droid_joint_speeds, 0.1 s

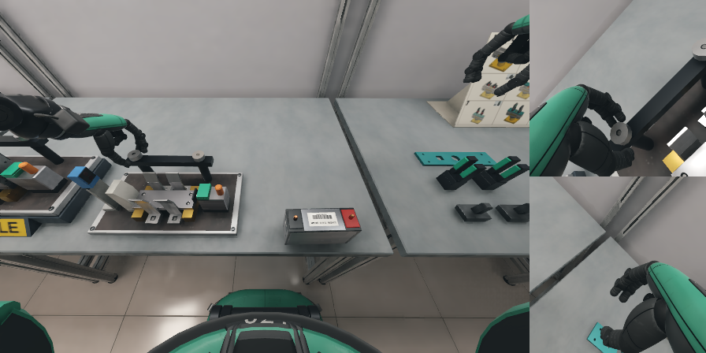R joints 146 84 -115 96 96 -76 2, 496 -439 274, -1 -1 -100, 98 18 -1, 42, tips 15 18 124, 24 76 126, 6 75 125, -10 40 66, -22 39 59. L joints 122 95 -113 126 77 -57 21, 449 328 118, 0 -1 -100, -97 24 0, 36, tips 15 -21 124, 24 -72 125, 6 -72 125, -10 -40 66, -21 -39 60. Torso joints 239. Base. Head 0 45. Camera 137 0 433, 61 0 -79, 0 -100 0

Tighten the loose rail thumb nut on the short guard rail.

[-0.01, -0.02, -0.01, -0.02, 0.01, 0.02, -0.01, 0.56, 0.000, 0.000, 0.000, 0.000, 0.000, 0.000, 0.000, 0.000, 0.000, 0.000, 0.000, 0.000, 0.000, 0.000, 0.000, -0.17, -0.50, 0.10, 0.24, -0.99, -1.08, 2.66, 0.62, 0.000, 0.000, 0.000, 0.000, 0.000, 0.000, 0.000, 0.000, 0.000, 0.000, 0.000, 0.000, 0.000, 0.000, 0.000, 0.001, 0.000, 0.000, 0.00, 0.00, 0.00]
